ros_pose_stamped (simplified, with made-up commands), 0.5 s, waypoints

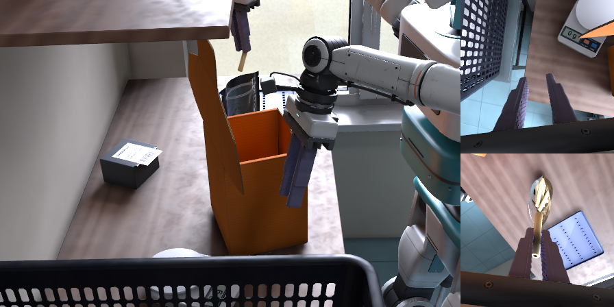R 424 -478 319, -11 -3 -99, 59 -81 -4, 13. L 467 212 331, 27 11 -96, 8 -99 -9, 30. Base. Camera 693 1160 1045, -11 -84 -54, -98 17 -6
right_pose: {position: {x: 0.4239, y: -0.4777, z: 0.3186}, orientation: {x: -0.950, y: -0.308, z: 0.055, w: 0.004}}
right_gripper: {position: 0.0129}
left_pose: {position: {x: 0.4668, y: 0.2124, z: 0.3315}, orientation: {x: -0.988, y: -0.034, z: -0.138, w: 0.051}}
left_gripper: {position: 0.0302}
base: {forward: 0.0000, left: 0.0000, turn_left: 0.000}

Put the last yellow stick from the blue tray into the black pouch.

right_pose: {position: {x: 0.4317, y: -0.4652, z: 0.3167}, orientation: {x: -0.941, y: -0.331, z: 0.069, w: -0.026}}
right_gripper: {position: 0.0119}
left_pose: {position: {x: 0.4662, y: 0.2119, z: 0.3318}, orientation: {x: -0.988, y: -0.033, z: -0.139, w: 0.050}}
